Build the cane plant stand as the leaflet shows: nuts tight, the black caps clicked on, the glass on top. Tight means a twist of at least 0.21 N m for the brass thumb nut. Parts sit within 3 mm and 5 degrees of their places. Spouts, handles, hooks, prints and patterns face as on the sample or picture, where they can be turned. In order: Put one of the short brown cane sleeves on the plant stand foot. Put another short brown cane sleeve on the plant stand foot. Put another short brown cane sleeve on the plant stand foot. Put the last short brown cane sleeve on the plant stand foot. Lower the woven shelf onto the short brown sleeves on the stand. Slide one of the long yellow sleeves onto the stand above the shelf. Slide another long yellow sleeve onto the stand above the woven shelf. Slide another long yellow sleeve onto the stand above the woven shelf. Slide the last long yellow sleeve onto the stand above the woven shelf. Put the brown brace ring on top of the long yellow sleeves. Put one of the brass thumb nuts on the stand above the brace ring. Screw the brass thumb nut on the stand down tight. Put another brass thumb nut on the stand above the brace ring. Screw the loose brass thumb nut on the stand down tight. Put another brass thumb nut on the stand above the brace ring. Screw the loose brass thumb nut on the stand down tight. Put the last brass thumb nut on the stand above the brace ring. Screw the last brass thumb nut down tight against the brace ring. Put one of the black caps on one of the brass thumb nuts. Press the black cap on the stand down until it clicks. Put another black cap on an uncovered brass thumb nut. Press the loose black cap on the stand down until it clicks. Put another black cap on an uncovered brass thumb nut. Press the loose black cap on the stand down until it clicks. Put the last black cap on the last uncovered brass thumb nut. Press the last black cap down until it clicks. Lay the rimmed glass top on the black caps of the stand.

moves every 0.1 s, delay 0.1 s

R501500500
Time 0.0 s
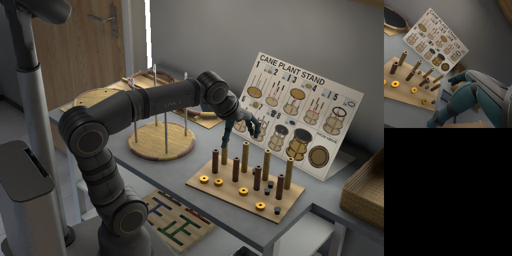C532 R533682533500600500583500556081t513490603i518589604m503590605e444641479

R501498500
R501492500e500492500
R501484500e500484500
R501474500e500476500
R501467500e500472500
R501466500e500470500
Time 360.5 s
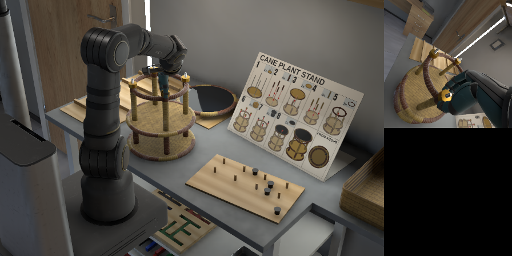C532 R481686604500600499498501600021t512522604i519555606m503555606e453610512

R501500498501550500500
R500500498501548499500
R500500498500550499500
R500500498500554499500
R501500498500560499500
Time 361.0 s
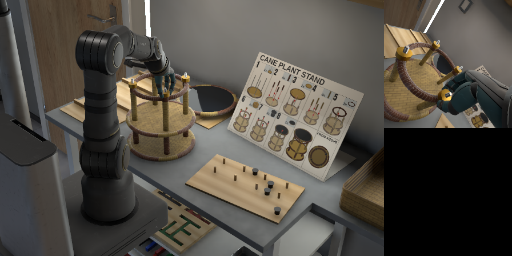C532 R481686604499600500554501584021t513522604i519555606m504555606e451610509

R502500499500567498500
R502500499500574498500
R501500499499578498500e496515558
R500499499499580498500
R500500499498581498500
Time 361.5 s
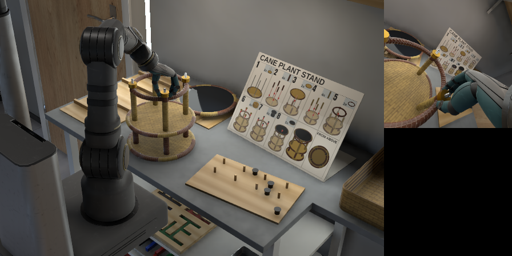C532 R481686604499600501600501501021t514520604i519554606m504553605e450613526

R499500499498581498500
R499500499498581499500
R498500499499573499500
R498500500499552500500
hold
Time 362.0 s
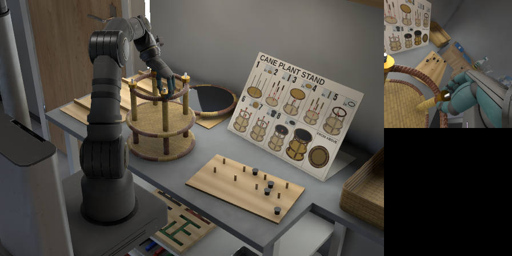C532 R481686603500600501556500417021t513520604i519553605m504553605e451625547

hold
R499499501499504500500
hold
hold
hold
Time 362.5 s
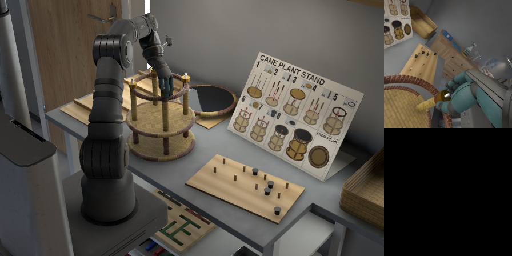C532 R481686603501600500547500412021t513520604i519553605m504553605e452627549

Rt501507499i499494499m500497499
R499499500500496501500t500502500i500499500m500499500
R500499500500477501500t500499500i500501500m500501500
R500500500500454501500t500498500m500501500
R500500500500435500500t500498500i500501500m500502500
R501500500500425500500t500497500i500501500m500502500
R500499500500421499500t500495500i500508499m500508499
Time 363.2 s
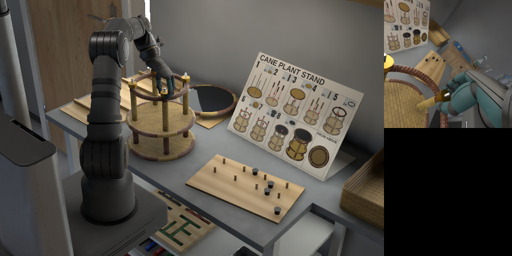C532 R481686603500600500580501439026t513518605i519556606m504556606e449619539

R500499500500420499500t500497500i499507499m500507499
R500499500500419499500t499500500
R500500500500420499500t500501500i499501500
R499500500500425500500
R500500499500430500500
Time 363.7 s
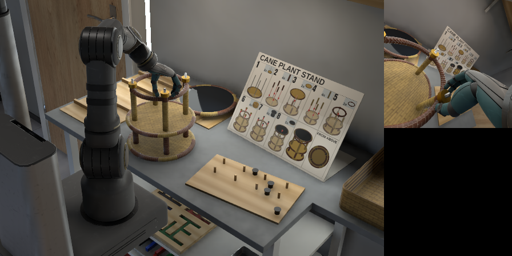C532 R481686604500600500593500538035t513515605i518563605m504563605e450611516

R500499499501437500500
R501499500501443500500m500500501
R502499501502448499500
R503499502501451499500
R503499502501450499500
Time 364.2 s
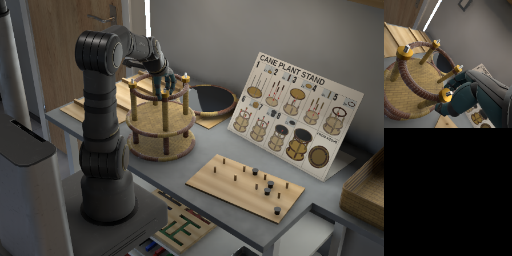C532 R480686603499600499545502589034t513516605i518563605m503562605e451610509

R502499502501448500500
R501498502502444500500
R500498502503436501500
R500497502503429501500
R500498502502423501500
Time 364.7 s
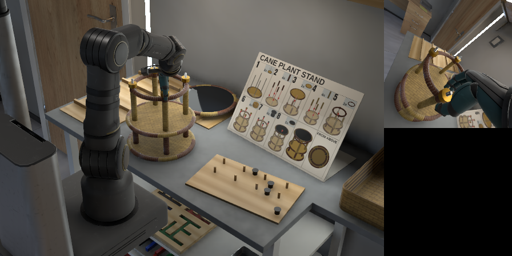C532 R481686603500600498479502598034t513516605i518563605m503563606e453611515

R501499501502420501500
R501500500501419501500e524532561
R501500499500419502500
R500500499500420502500
R500500498499425501500
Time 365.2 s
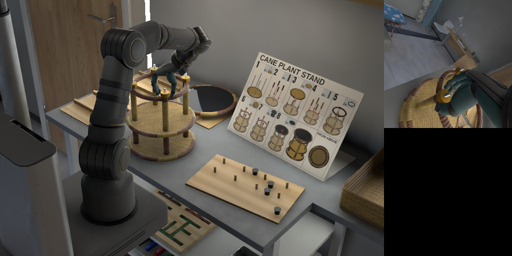C532 R481686604501600500403501523034t513516605i518563605m503563606e463623541

R501499498500446501500
R501499498500468501500
hold
hold
hold
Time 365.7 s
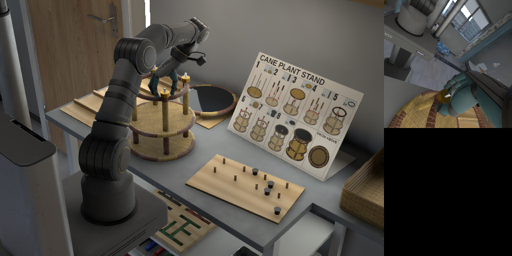C532 R481686603499600500406500467034t513516605i518563605m503563605e466629548

hold
Rt500504500i500497500m500496500
Rt500505500i500495500m500494500
Rt500505500i500495500
Rt500505500i500495500m500494500
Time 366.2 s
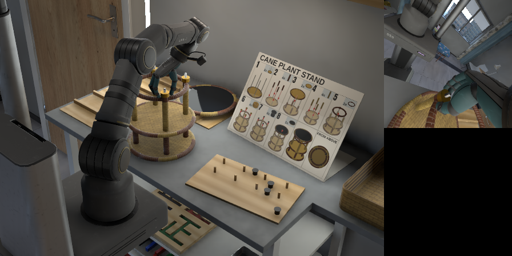C532 R481686603499600500406499466027t513519605i518559605m503558606e466630548

Rt499500500i500495500m500494500
Ri500499500m500494500
Rt500503499i500498499m500499499
R501500500t501509498i500496498m500499498
Rt501512497i500494498m500498498
Rt501511498
R501499500500505500500m500497499
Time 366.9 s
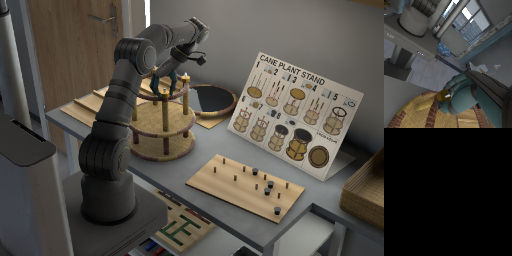C532 R481686603499600500406499466022t513521604i518556605m503555605e466630548

R500499500500525500500
R500499500500548500500i499494499e490476475
R500499500500566500500i499493499
R501499500500575500500
R501499500500579500500t501511497
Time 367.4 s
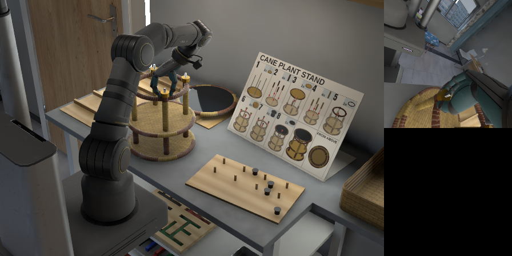C532 R481686604500600500400500501021t513521604i518556605m503554605e464624543

R501500499500580501500
R501500499500580501500
R501500499501578501500
R501500499500572500500
R501500499500564500500
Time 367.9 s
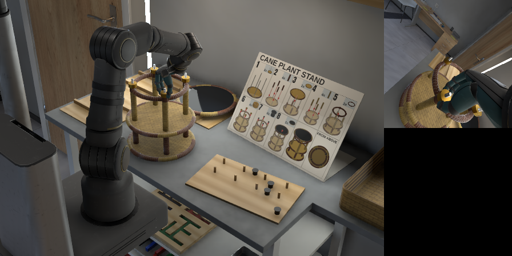C532 R481686604500600499449501586021t512521604i518556605m503554605e455613522

R501500499501558499500
R501500500501553499500
R501500500501549499500
R500500500501547499500t503509498i500491497m501495498
R501500500501550499500
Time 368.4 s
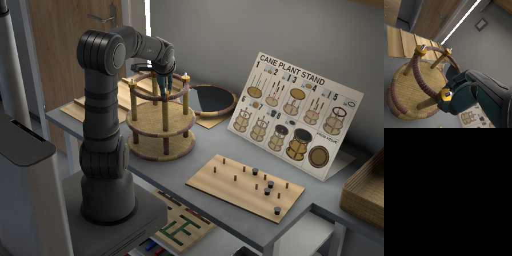C532 R481686603500600499524501597021t512523604i518557606m503556605e452610509

R501500500500554499500
R501500500500560498500
R502500500500567498500
R502500500500573498500
R502500500500578498500
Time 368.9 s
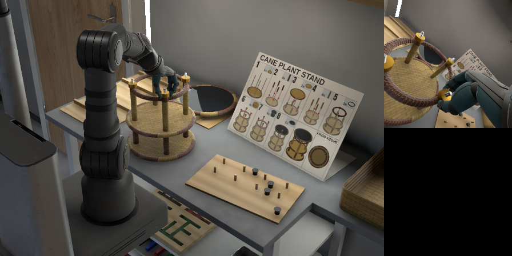C532 R481686603499600500581501559021t512523604i518557605m504556605e450610513

R501499500499580498500e494520564
R501500500499581498500
R500500500498581499500
R500500500498581499500t504511498i499494499m500496500
R500500500498575499500
